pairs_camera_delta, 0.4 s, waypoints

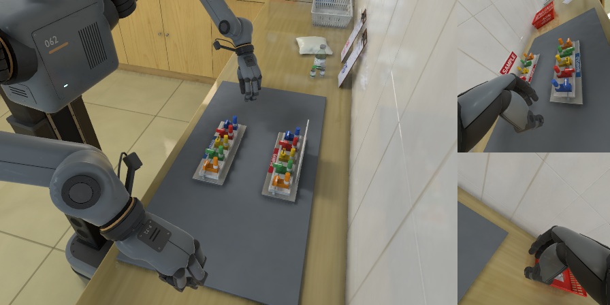R -83 195 527, 1 72 69, 93 25 -28, 28, tips 17 24 123, 25 68 125, 6 69 124, -13 40 67. L 62 -210 1135, 0 72 69, -38 -64 67, 31, tips 17 -23 123, 26 -70 124, 6 -71 124, -13 -40 67. Base. Camera 755, 0 -72 -69

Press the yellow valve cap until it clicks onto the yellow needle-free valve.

done
